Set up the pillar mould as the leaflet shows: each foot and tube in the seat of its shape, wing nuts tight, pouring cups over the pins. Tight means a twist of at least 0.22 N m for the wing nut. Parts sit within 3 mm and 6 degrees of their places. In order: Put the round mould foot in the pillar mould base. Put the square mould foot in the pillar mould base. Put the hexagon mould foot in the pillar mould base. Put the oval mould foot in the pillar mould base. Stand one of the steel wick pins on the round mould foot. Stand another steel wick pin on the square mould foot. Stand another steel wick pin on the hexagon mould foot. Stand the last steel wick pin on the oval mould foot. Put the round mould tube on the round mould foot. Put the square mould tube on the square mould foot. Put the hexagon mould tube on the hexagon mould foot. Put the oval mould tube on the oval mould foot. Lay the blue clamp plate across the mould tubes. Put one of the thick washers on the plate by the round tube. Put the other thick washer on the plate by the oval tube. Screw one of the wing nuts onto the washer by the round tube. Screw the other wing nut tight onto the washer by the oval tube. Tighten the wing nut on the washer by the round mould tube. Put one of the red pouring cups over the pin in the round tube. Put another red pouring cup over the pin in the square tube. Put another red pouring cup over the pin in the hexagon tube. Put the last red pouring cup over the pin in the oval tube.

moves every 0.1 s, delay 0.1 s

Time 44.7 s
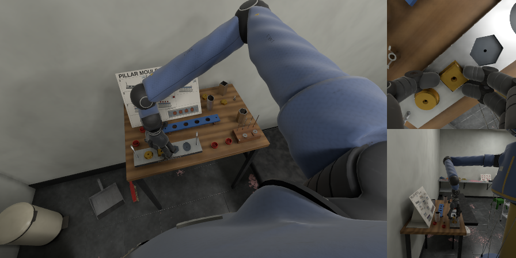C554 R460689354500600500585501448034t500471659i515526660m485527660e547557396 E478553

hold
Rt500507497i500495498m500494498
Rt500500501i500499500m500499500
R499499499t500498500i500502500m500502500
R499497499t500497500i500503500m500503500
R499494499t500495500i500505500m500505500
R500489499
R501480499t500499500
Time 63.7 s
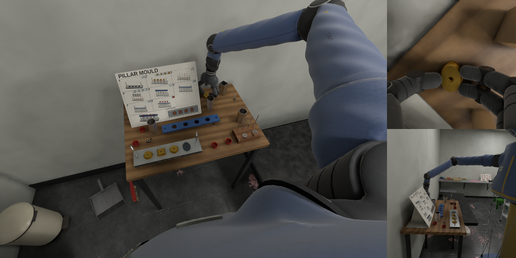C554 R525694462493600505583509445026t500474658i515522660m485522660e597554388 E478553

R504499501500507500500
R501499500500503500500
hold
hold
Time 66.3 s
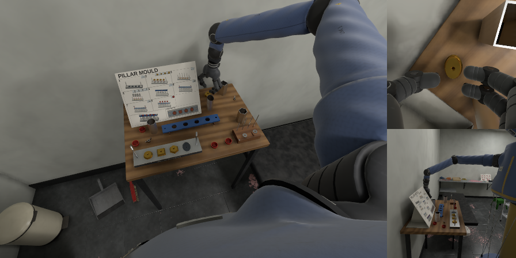C554 R526682462493600506578509438036t500470658i515528660m485528660e600547387 E478553

R506481495
R513478491i500503500
R525482484
R536490478
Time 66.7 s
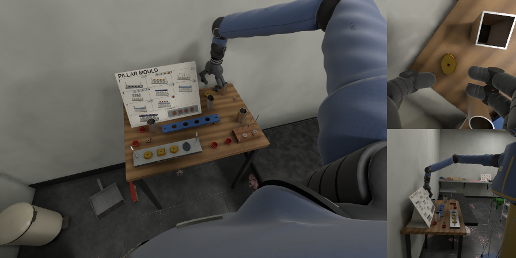C554 R530675460493600506578509438047t500464658i515534660m485534660e605544385 E478553

R543495474
R543497474500501500500e539498479
R540497476499508500500
R532494481498516500500
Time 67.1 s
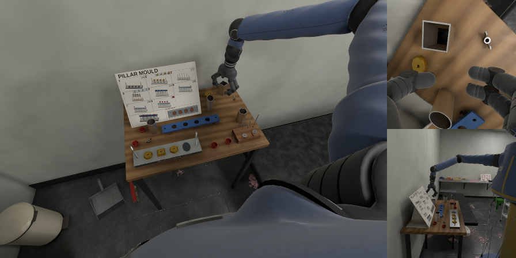C554 R550674449493600507574509434048t500464658i515534660m485534660e626543373 E478553

R513492492497525500500
R493489505496533501500
R480489512496536500500
R475488516496537500500e468502519
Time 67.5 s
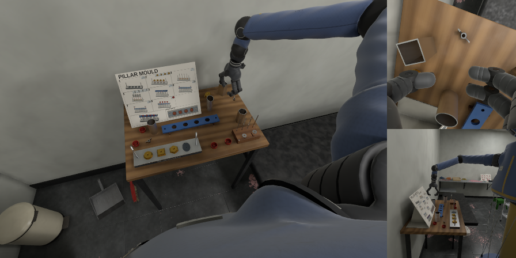C554 R550671449495600504537506407048t500464658i515534660m485534660e625545374 E478553

R474488516497536500500e469501518
R475488515497536499500e470502517
R475490515498536499500
R475494515498536499500
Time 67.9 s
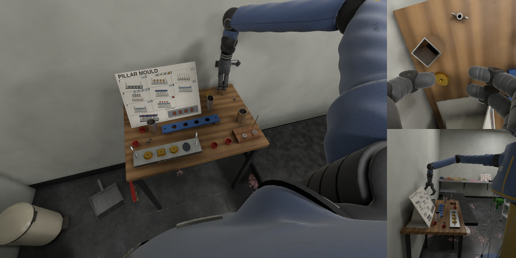C554 R540666457498600502484501401048t500464658i515534660m485534660e613544381 E478553

R475499516498536499500e465509517
R475507515499535499500
R483524510499524499500e467508513
R491538504500512499500e475514510
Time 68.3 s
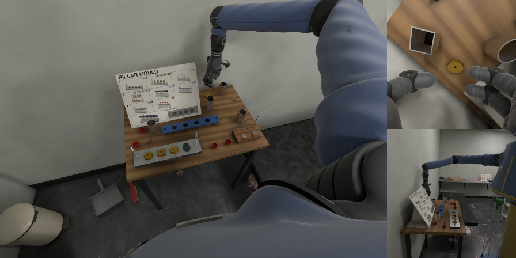C554 R531672463500600499440499420048t500464658i515534660m485534660e599548387 E478553

R492535500501504500500e484520506
R490526495e488517505
R492517495e490513504
R494509497
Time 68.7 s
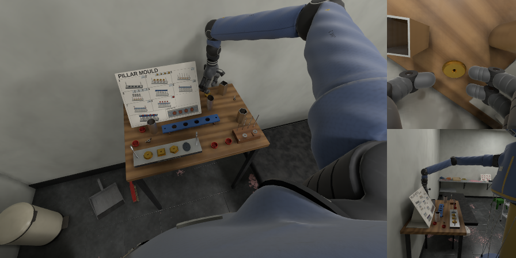C554 R527684463500600500437500422048t500464658i515534660m485534660e594553389 E478553

R497504498
hold
hold
hold
R498500499500498500500
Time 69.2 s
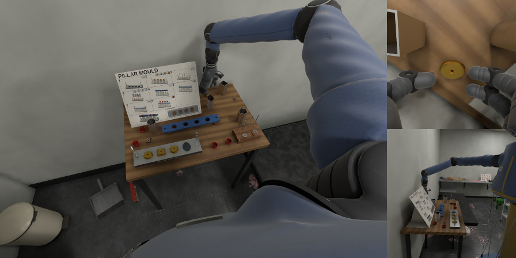C554 R527685463500600500437500422048t500464658i515534660m485534660e594554389 E478553

R497503500500497499500
R498505500
R499506499
R500509499
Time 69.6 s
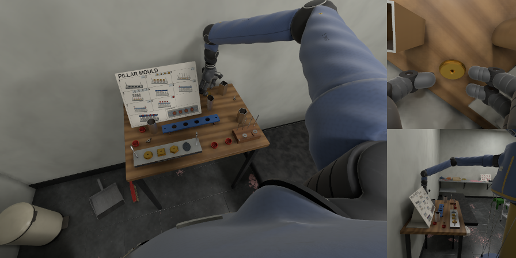C554 R526687463501600500439500420048t500464658i515534660m485534660e592555389 E478553

R500512499
R500512498
R500509498
R499504499
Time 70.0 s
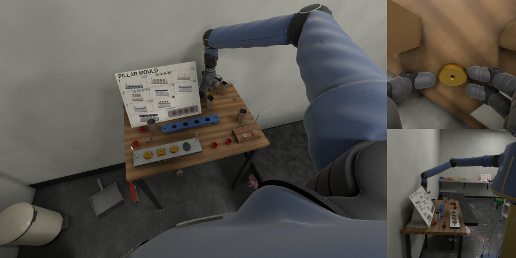C554 R526693463501600500439500420048t500464658i515534660m485534660e591559390 E478553

R499501498
R499499498
hold
hold
Rt500504500i500495500m500495500
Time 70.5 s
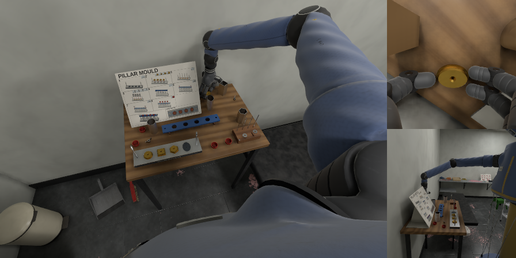C554 R526694463501600500439500420048t500464658i515534660m485534660e590559390 E478553

hold
Rt500504500i500495500m500495500
Rt500506500i500495500m500495500
Ri500495500m500495500
Rt500499500i500501500m500495500
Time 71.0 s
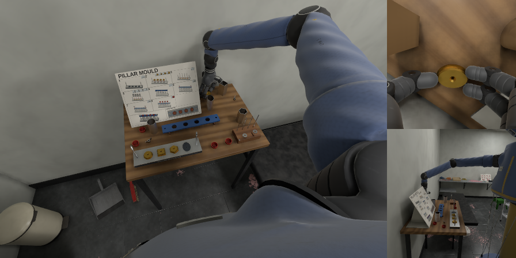C554 R526694463501600500439500420038t500469659i515530660m485528660e591559390 E478553

Rt500501499i500498499m500499499
Rt500506497i500494498m500495498
Rt500510496i500492497m500494497
Rt500509497
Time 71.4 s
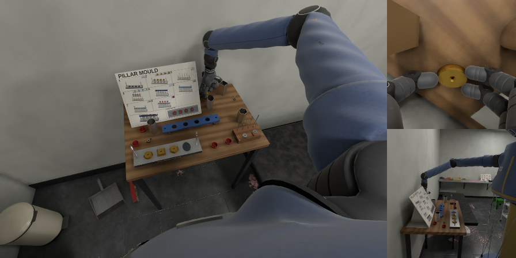C554 R526694463501600500439500420036t500469659i515529660m485526660e590559390 E478553

Rm500493497
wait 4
R500500499
hold
Rt500510496i500491497
Rt500511496i500490497m500492497
Rt500512495i500489496m500491496
R500499498t500513495m500490496
R500496498i500488496
R502490499
R507480500t500509496i500491497m500493497
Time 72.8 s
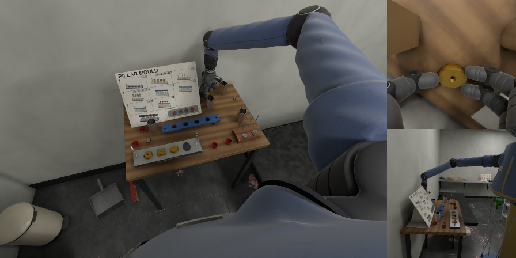C554 R527693463501600500439500420036t500470659i515529661m485527660e591558389 E478553

R511471501t500510496i500490496m500492497
R509459501t500509496i500491496e508480498
R504452496500499500500t500510495i500490495m500491496e509477498
R507456483500496500500t500512495i500489496e520479493
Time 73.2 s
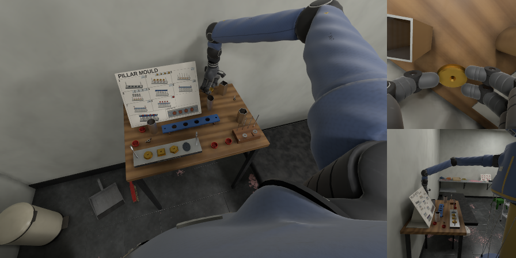C554 R530680464500600500440500420036t500470659i515529661m485526660e597549388 E478553

R514467468500494500500t500512494i500488495m500490495e531483487
R520478458500492500500
R522487453499491500500
R522489452499490500500
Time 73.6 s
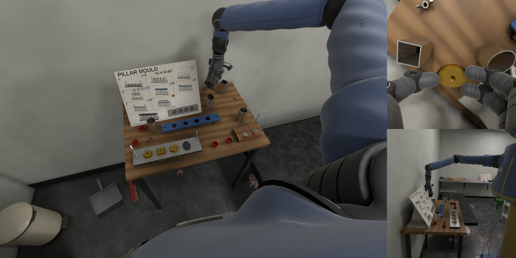C554 R537665450500600501448501415036t500470659i515529661m485526660e615541380 E478553

R521492449499490499500e536497481
R515492449499489499500e531496482
R508491447499488500500e526497483
R499493446499488500500e523500485
